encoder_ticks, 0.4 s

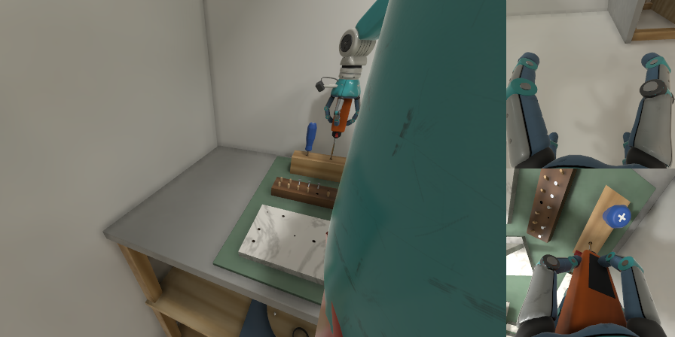R joints 47 112 -98 75 131 -54 54, 199 -758 220, 0 1 -100, -11 -99 -1, 36, tips 0 -25 122, 24 0 122, 0 25 122, -26 0 122. L joints 36 59 -81 99 68 35 32, 462 173 182, 64 -77 -1, -53 -43 -74, 126, tips 0 86 115, 86 0 115, 0 -86 115, -86 0 115. Torso joints 619. Base. Head -59 30. Camera 122 -78 398, 45 -74 -50, -86 -51 0
2584,3324,937,2905,3538,1437,2660,36,0,-25,122,24,0,122,0,25,122,-26,0,122,2459,2714,1127,3172,2817,2446,2411,126,0,86,115,86,0,115,0,-86,115,-86,0,115,619,0,0,2048,1376,2389

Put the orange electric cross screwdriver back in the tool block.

2576,3313,931,2903,3542,1455,2661,22,0,12,94,-22,0,78,0,-21,79,21,0,80,2459,2714,1127,3172,2817,2446,2412,126,0,86,115,86,0,115,0,-86,115,-85,0,115,619,0,0,2048,1377,2389
